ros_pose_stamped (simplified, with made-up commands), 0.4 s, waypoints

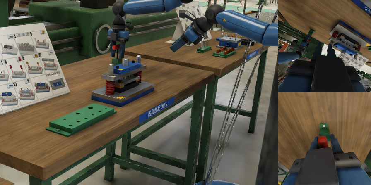R 621 -318 81, 0 0 -100, 87 -50 0, 40. L 377 -14 201, 58 -44 -69, 36 89 -27, 22. Base. Camera 573 1669 529, -3 -95 -30, -100 1 7
right_pose: {position: {x: 0.6207, y: -0.3176, z: 0.0812}, orientation: {x: -0.866, y: -0.499, z: -0.002, w: 0.001}}
right_gripper: {position: 0.0400}
left_pose: {position: {x: 0.3766, y: -0.0142, z: 0.2015}, orientation: {x: 0.124, y: 0.910, z: -0.197, w: 0.344}}
left_gripper: {position: 0.0221}
base: {forward: 0.0000, left: 0.0000, turn_left: 0.000}

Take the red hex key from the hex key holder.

right_pose: {position: {x: 0.6200, y: -0.3171, z: 0.0789}, orientation: {x: -0.866, y: -0.499, z: -0.003, w: 0.000}}
right_gripper: {position: 0.0000}
left_pose: {position: {x: 0.3764, y: -0.0142, z: 0.2015}, orientation: {x: 0.124, y: 0.910, z: -0.197, w: 0.344}}
base: {forward: -0.0001, left: 0.0000, turn_left: 0.000}
